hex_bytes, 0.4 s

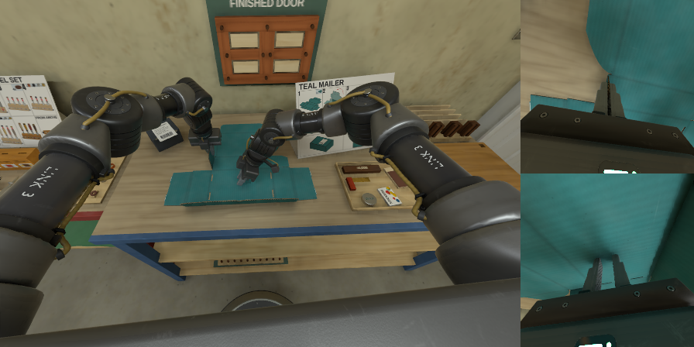R -79 603 449, -43 90 -1, 4 0 -100, 20. L -204 567 566, -1 98 18, 100 0 5, 2. Base. Camera 620, 0 78 62, 100 0 0

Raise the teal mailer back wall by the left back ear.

800800800800800800D166D58137147F9975802F87800800800
